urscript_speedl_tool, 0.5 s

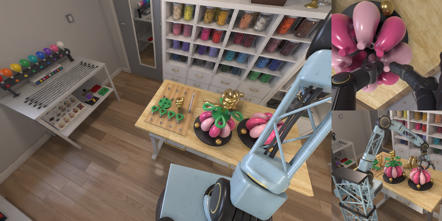R 714 652 434, 6 100 4, 93 -7 36, 7, tips 0 -17 174, 30 104 173, 0 13 176, -30 94 176. Base. Camera 847, 0 79 61, 100 0 0

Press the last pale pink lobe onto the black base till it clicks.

speedl(in_tool([0.000, 0.001, -0.013, 0.00, 0.00, 0.00]), a=5)
rq_move(225)
set_thumb([0.000, -0.014, 0.002])
set_index([0.000, 0.004, -0.002])
set_middle([0.000, 0.020, 0.003])
set_ring([0.000, 0.008, -0.004])
set_base([0.000, 0.000, 0.000])
